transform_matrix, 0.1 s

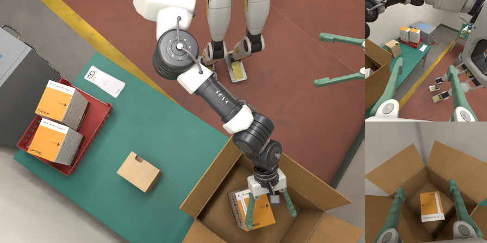R 880 -174 403, 76 6 -64, 8 -100 0, 124. L 472 31 569, -34 -81 -48, -93 37 3, 124. Camera 753 -427 1447, -20 5 -98, 19 98 1
right matrix: 0.641 0.080 0.764 0.880 0.053 -0.997 0.061 -0.174 0.766 0.001 -0.643 0.403; gripper: 0.124
left matrix: -0.153 -0.930 -0.335 0.472 -0.460 0.367 -0.809 0.031 0.875 0.031 -0.484 0.569; gripper: 0.124

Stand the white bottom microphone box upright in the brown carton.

done
